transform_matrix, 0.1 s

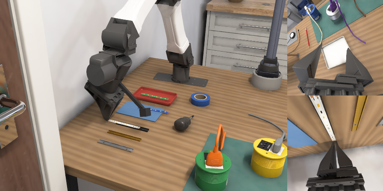R 416 -433 795, -6 -49 -87, 99 -10 -1, 6. L 296 299 905, 73 -10 -67, -53 -70 -48, 75. Camera 1135 -68 1282, -84 -29 -46, -33 94 0
right matrix: 0.086 0.995 -0.059 0.416 0.868 -0.104 -0.486 -0.433 -0.490 -0.009 -0.872 0.795; gripper: 0.006
left matrix: 0.421 -0.532 0.735 0.296 -0.707 -0.700 -0.102 0.299 0.568 -0.476 -0.671 0.905; gripper: 0.075

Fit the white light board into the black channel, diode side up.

right matrix: 0.089 0.994 -0.060 0.418 0.871 -0.107 -0.479 -0.425 -0.483 -0.010 -0.876 0.794
left matrix: 0.421 -0.533 0.735 0.296 -0.707 -0.700 -0.102 0.299 0.568 -0.476 -0.671 0.905
